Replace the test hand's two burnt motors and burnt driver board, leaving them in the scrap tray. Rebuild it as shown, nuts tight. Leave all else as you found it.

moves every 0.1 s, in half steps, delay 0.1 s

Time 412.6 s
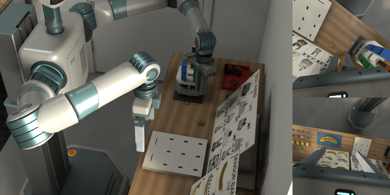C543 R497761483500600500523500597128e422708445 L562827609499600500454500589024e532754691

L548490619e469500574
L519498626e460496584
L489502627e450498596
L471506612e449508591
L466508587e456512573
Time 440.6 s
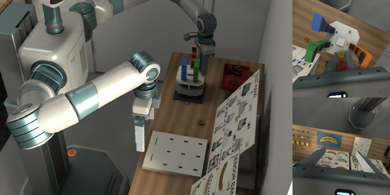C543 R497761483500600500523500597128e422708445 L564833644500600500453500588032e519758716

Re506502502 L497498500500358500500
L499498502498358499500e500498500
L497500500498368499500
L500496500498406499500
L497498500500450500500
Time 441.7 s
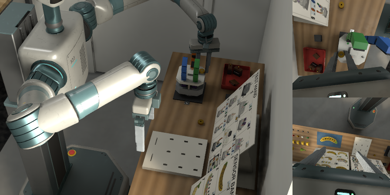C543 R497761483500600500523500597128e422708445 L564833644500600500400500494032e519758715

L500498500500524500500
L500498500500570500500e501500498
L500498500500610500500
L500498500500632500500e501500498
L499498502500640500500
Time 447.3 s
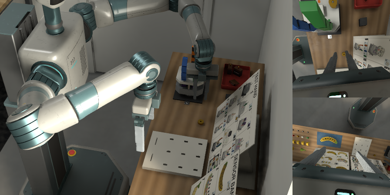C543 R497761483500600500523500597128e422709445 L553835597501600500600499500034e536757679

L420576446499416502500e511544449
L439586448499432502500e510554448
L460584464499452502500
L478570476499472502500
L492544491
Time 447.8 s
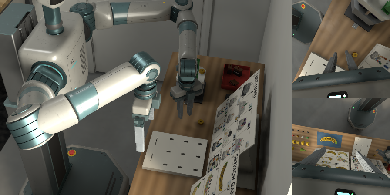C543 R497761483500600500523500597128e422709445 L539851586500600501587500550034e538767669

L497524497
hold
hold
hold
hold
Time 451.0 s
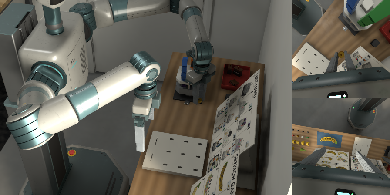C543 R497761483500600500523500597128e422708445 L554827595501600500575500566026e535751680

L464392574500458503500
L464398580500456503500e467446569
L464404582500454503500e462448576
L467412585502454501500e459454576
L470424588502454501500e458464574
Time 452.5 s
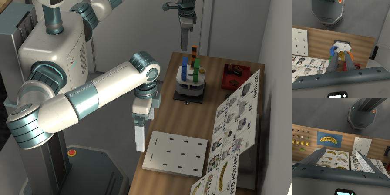C543 R497761483500600500523500597128e422709445 L541801645500600500491500600026e509743725

L499624523500488500500e492552522
L498614514
L496596507
L497566503
L499536502
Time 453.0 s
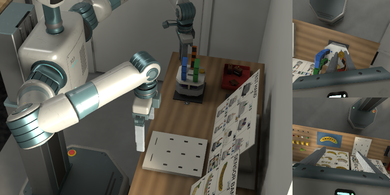C543 R497761483500600500523500597128e422708445 L541825649500600500484500599026e508752727

hold
hold
L497498500
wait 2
L497500500
L497504500500498500500
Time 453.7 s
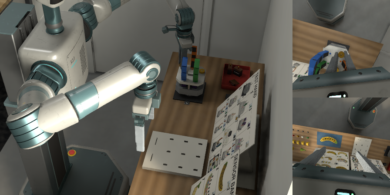C543 R497761483500600500523500597128e422708445 L541828649500600500484500599026e508753728

L497508500
L498510499
L498512499
L498514499
L497514500
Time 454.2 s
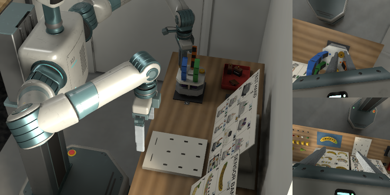C543 R497761483500600500523500597128e422708445 L541831649500600500483500598026e509754727

L499510502
hold
hold
L499500502500510500500
L499500502500526500500
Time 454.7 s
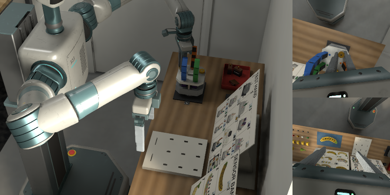C543 R497761483500600500523500597128e422708445 L541832649500600500484500599026e509755727

L499500502500564500500
L499500502500602500500e503500497
L499500502500628500500
L499500502500638500500e501494498
L499500502500642500500
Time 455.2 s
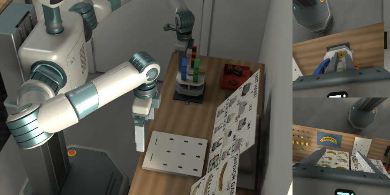C543 R497761483500600500523500597128e422708445 L541832649500600500551500586026e508755727

L500500503501644498500
L500500503500644500500
L500500503500644500500e503500497
L500500503500642500500
L500500503501642498500
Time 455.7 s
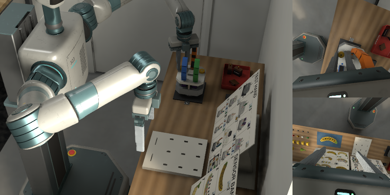C543 R497760483500600500523500597128e422708445 L541832649500600500600500500026e508755727

L500500503501642498500e503500497
L502500501500644500500
L502500501500644500500
L500500500500644500500e504498495
L500500500501644498500
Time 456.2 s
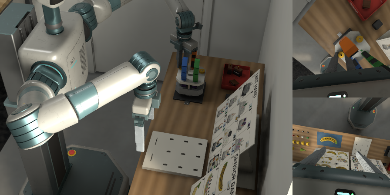C543 R497761483500600500523500597128e422709445 L541832649500600500551500414026e509755727

L500500500501644498500
L500500500500644500500
L500500500500642500500e504498495
L500500500500636500500
L500500500500624500500
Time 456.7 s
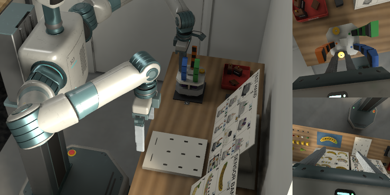C543 R497760483500600500523500597128e422708445 L541832649500600500452500412026e509755727

L500500500500586500500
L500500500500546500500
hold
hold
hold
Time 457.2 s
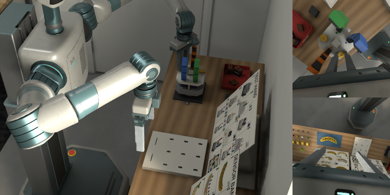C543 R497761483500600500523500597128e422708445 L541832649500600500423500437026e509755727

hold
L499500502498490499510
L499498502498472499506
L497498503500434500500e500496500
L496496502500396500500
L497498500500372500500
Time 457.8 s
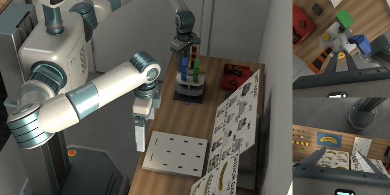C543 R497761483500600500523500597128e422709445 L541832649500600500439500421032e508755727

L497498500500362500500e503498497
L499498502500358500500
L499498502500356500500
L497498500500356500500e503498497
L497498500500356500500
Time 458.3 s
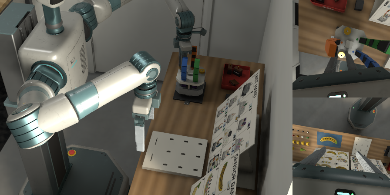C543 R497761483500600500523500597128e422708445 L541832649500600500534500406032e508755728

L498498499500358500500
L498498499500358500500e504498495
L500500500500358500500
L499498502500356500500
L497498500500356500500e503500497
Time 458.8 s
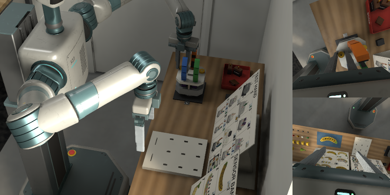C543 R497761483500600500523500597128e422708445 L541832649500600500598500481032e509755727

L497498500500356500500
L497498500500356500500
L499498502500358500500e503498497
L499498502500358500500
L499498502500358500500
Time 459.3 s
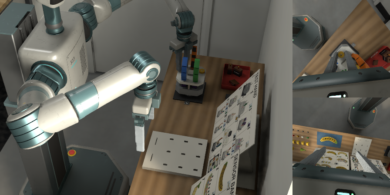C543 R497760483500600500523500597128e422708445 L541832649500600500566500576032e508755727

L497498500500356500500e503498497
L497500500498356499500
L498498499498356499500
L497498500500356500500e504500495
L497498500500356500500
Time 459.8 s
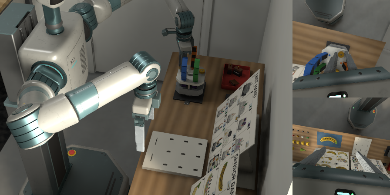C543 R497761483500600500523500597128e422709445 L541832649500600500468500595032e508755727

L499498502500358500500e504498495
L500500500498360499500
L500498500498368499500e500494500
L497498500498406499500
L497498500500448500500
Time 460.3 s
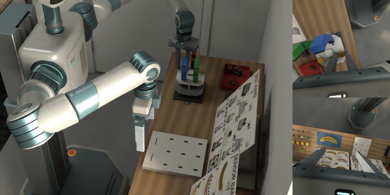C543 R497761483500600500523500597128e422709445 L541832649500600500403500524032e508754727

hold
hold
hold
hold
L497498500500512500468
L497498500500528500500
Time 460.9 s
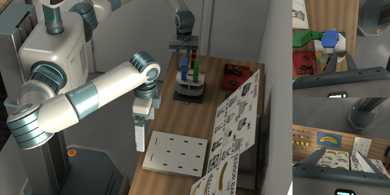C543 R497761483500600500523500597128e422709445 L541832649500600500400500510032e509754727

L500498500500566500500
L500498500500602500500
L499498502500628500500e501500498
L499498502500640500500
L499498502500642500500
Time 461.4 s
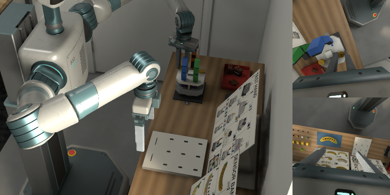C543 R497761483500600500523500597128e422709445 L541832649500600500424500565026e509755727

L497498500500644500500
L497498500500644500500e503498497
L497498500500644500500
L499498502500642500500
L499498502500642500500
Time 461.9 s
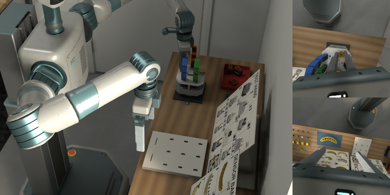C543 R497761483500600500523500597128e422708445 L541832649500600500518500598026e508755727

L499498502500644500500e503498497
L499498502501644498500
L499498502501644498500
L499498502501642498500
L499498502501642498500e503498497
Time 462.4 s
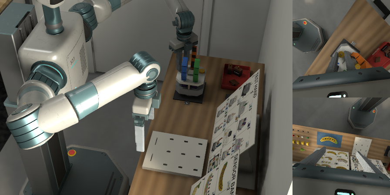C543 R497761483500600500523500597128e422708445 L541832649500600500594500535026e508755727

L499498502501644498500
L499498502501644498500
L499498502501644498500e503498497
L500498503501644498500
L500498503501644498500
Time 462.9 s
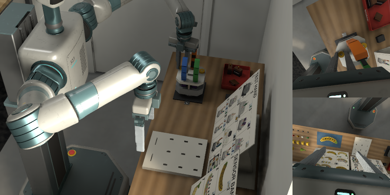C543 R497761483500600500523500597128e422709445 L541832649500600500577500437026e509755727

L500498503501644498500e503498497
L500498503500642500500
L500498503498642499500
L500498503498642499500
L500498500498642499500e500496500
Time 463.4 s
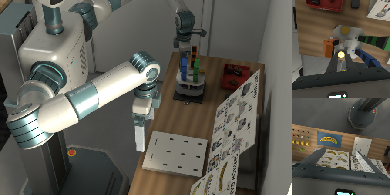C543 R497761483500600500523500597128e422708445 L541832649500600500485500401026e509755727

L500498500498634499500
L500498500498596499500
hold
hold
hold
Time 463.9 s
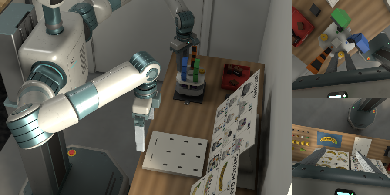C543 R497761483500600500523500597128e422709445 L541832649500600500423500436026e509755727

hold
hold
L500498500500488500510
L500498500500472500506
L499498502500434500500
L497498500498396499500
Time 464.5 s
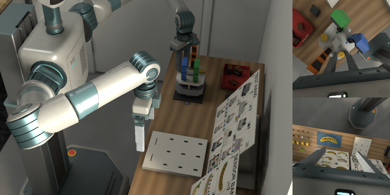C543 R497761483500600500523500597128e422709445 L541832649500600500429500430032e509755727

L497498500498370499500e500500500
L497498500500360500500
L497498500500358500500
L497500500500358500500e504500495
L499500502500358500500
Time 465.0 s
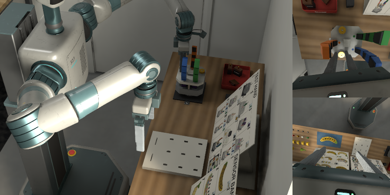C543 R497761483500600500523500597128e422708445 L541832649500600500514500401032e509755727

L499498502500358500500
L499498502500356500500e503494497
L497498500500356500500
L498498499500356500500
L498498499500358500500
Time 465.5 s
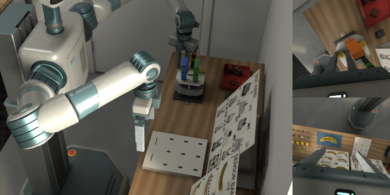C543 R497761483500600500523500597128e422708445 L541832649500600500592500462032e509755727

L497498500500358500500e503500497
L499498502500356500500
L497498500500356500500
L499498502500356500500e503500497
L499498502500358500500
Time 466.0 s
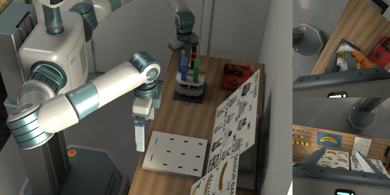C543 R497761483500600500523500597128e422708445 L541832649500600500580500561032e509755727

L499498502498358499500
L497498500498356499500e500498500
L497500500500356500500
L498498499500356500500
L498500499500358500500e505498494
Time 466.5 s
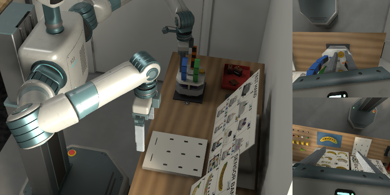C543 R497760483500600500523500597128e422708445 L541832649500600500488500599032e509755727

L498498499500358500500
L497498500498358499500
L499498502498358499500e500500500
L499498502498366499500
L499498502500406500500
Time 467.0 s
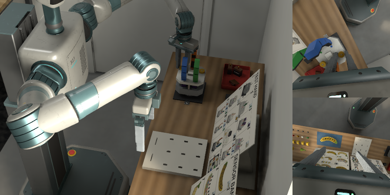C543 R497760483500600500523500597128e422708445 L541832649500600500409500541032e509755727

L497498500500448500500
hold
hold
hold
hold
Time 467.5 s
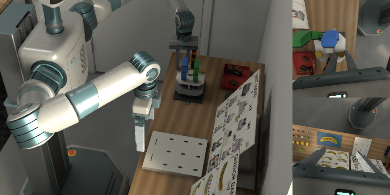C543 R497761483500600500523500597128e422708445 L541832649500600500400500509032e509755727

L499498502500512500468
L500498500500530500500
L500498500500566500500e503496497
L500498500500602500500
L499498502500628500500
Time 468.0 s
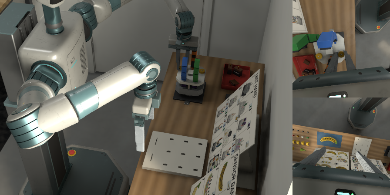C543 R497761483500600500523500597128e422708445 L541832649500600500405500532026e509755727

L499498502500640500500e500498500
L499498502500642500500
L499498502500644500500
L499498502500642500500
L499498502500644500500e503500497
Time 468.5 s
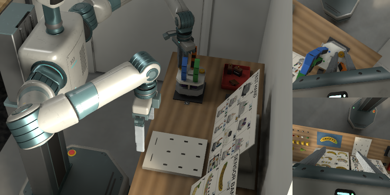C543 R497761483500600500523500597128e422708445 L541832649500600500476500597026e508755728

L499498502501644498500
L499498502501644498500
L499498502501642498500e503498497
L499498502501642498500
L499498502501644498500
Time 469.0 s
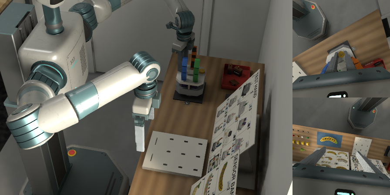C543 R497761483500600500523500597128e422708445 L541832649500600499572501570026e508755728

L499498502501644498500e504498495
L499498502501644498500
L499498502501644498500
L499498502501644498500e504498495
L500498503501642498500
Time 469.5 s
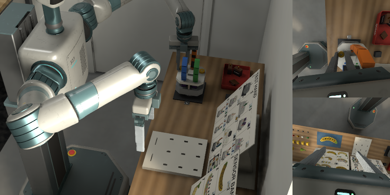C543 R497761483500600500523500597128e422708445 L541832649499600500596501473026e509755727

L500498503500642497500
L500498503500644497500e500502500
L500498503500644497500
L500498503500644497500
L500498503498642499500e500500500
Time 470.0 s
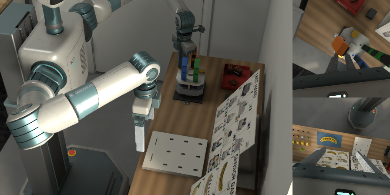C543 R497761483500600500523500597128e422708445 L541832649499600500526500403026e509755727

L500498500498642499500
L500498500498642499500
L500500500500634500500e503496497
L500498500500596500500
hold
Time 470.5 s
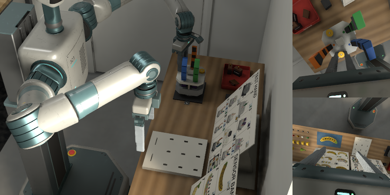C543 R497761483500600500523500597128e422708445 L541832649500600500432500427026e509755727

hold
hold
hold
hold
L500498500498488499510
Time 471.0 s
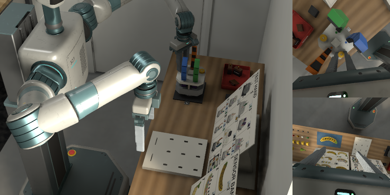C543 R497761483500600500523500597128e422709445 L541832649500600500422500437026e509755727

L500498500498472499506
L499500502500434500500
L497500500500398500500
L497498500500370500500e504498495
L497498500500360500500
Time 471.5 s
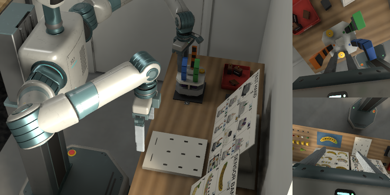C543 R497761483500600500523500597128e422709445 L541833649500600500463500407032e509755727

L497498500500358500500
L497498500500358500500
L499498502498358499500e500500500
L499498502498356499500
L499498502498356499500
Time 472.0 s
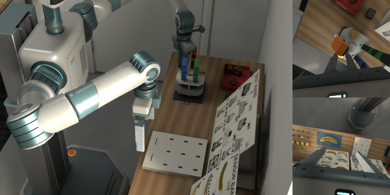C543 R497760483500600500523500597128e422708445 L541832649500600500561500421032e508755728

L497498500500356500500e504496495
L497498500500356500500
L498498499500358500500
L498500499500358500500
L497500500499358502500e503498497
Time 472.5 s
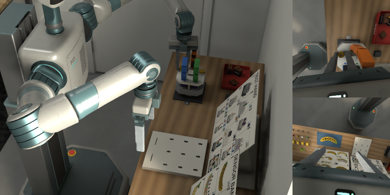C543 R497761483500600500523500597128e422708445 L541832649500600500599500513032e509755727

L499498502499356502500
L499498502500356500500
L497498500500356500500
L497498500500358500500e503498497
L497498500498358499500
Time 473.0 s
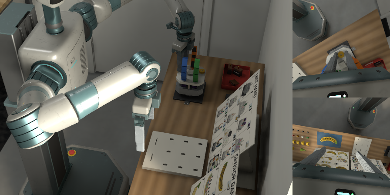C543 R497761483500600500523500597128e422708445 L541833649500600500539500592032e509755727

L499498502500356500500
L499498502500356500500e503500497
L500498500500356500500
L498498499498358499500
L497498500498358499500e500500500
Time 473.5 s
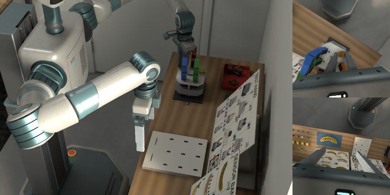C543 R497761483500600500523500597128e422708445 L541832649500600500440500580032e509755727

L497498500498358499500
L497498500500366500500e504496495
L497500500500406500500
L499500502500450500500
hold
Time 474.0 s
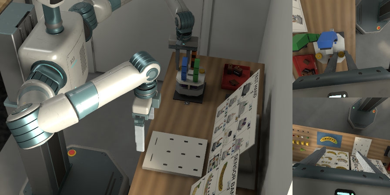C543 R497761483500600500523500597128e422708445 L541833649500600500401500512032e509755727

L499498502
hold
hold
L498498499500510500468
L498498499500528500500
L498498499500566500500
